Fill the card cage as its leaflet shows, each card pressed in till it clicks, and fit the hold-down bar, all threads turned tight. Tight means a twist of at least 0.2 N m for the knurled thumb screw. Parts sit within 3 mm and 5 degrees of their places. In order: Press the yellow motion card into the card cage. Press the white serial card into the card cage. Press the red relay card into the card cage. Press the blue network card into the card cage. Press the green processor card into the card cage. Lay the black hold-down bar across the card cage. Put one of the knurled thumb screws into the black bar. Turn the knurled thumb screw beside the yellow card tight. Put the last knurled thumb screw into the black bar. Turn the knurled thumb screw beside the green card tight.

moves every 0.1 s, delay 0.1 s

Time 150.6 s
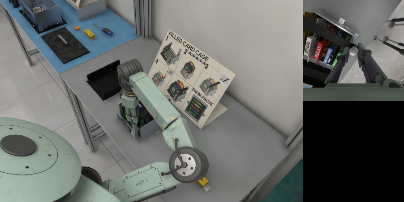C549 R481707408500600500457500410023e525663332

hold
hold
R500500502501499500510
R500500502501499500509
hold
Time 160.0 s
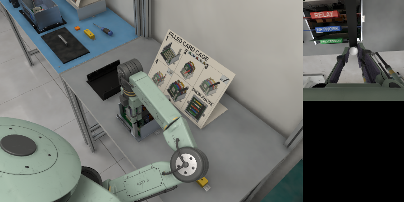C549 R480707409500600500557500418023e526665333

R501500501501502500513
hold
hold
hold
hold
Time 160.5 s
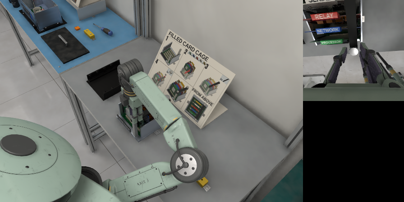C549 R481707409500600501555501417036e526665332

hold
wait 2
R499488499
R499476498500500500540
R497472495504500498540
R497476492508500496540e498494486
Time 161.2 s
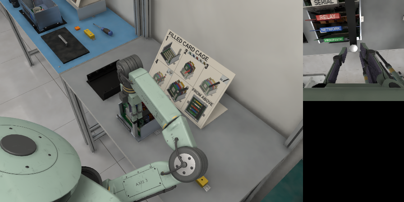C549 R480701408500600501555501417038e525663332

R496480489512500495540
R495484487515500494540
R494485485518500493540
R494486485518500493540
R494486484517500493540
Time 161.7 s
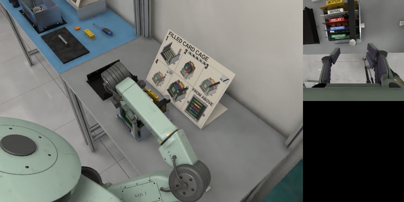C549 R478691402511596527556517419079e524661320

R494486484517500494536
R494487485516500494500
R495489487514500495500
R497493493508500497500
hold
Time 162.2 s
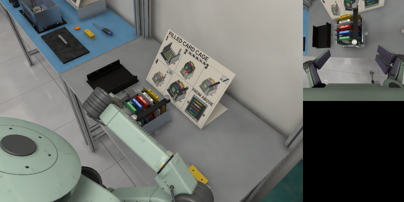C549 R475684394521582553559533426120e524665305

hold
hold
hold
hold
hold
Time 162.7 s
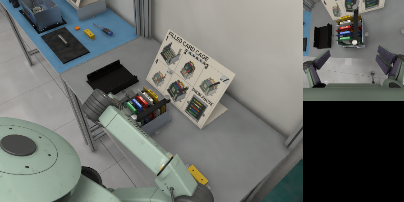C549 R475684394521582554559533426120e524665304

hold
hold
hold
hold
hold
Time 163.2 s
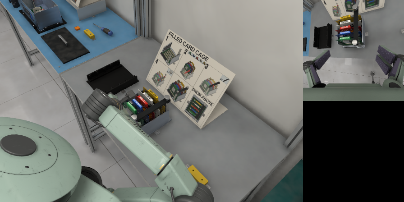C549 R475684394521582553559533426120e524665304

done
